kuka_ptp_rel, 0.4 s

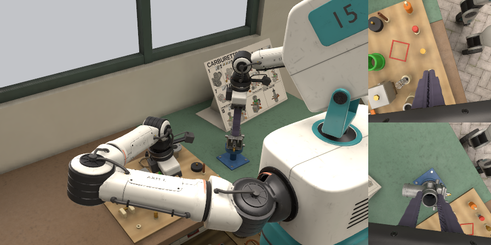R joints 113 16 -121 76 -61 74 -2, 535 -101 142, 0 0 -100, -78 62 0, 34. L joints 108 58 -116 116 -80 67 -40, 413 221 87, 2 -18 -98, -100 5 -3, 2. Torso joints 387. Base. Camera -355 613 914, 73 -41 -55, -49 -87 1

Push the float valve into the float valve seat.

R: GRIP(0.1)
L: PTP_REL {A1 -2.11, A2 11.73, A3 3.53, A4 0.69, A5 9.50, A6 -5.62, A7 -6.58}
L: GRIP(0.0)
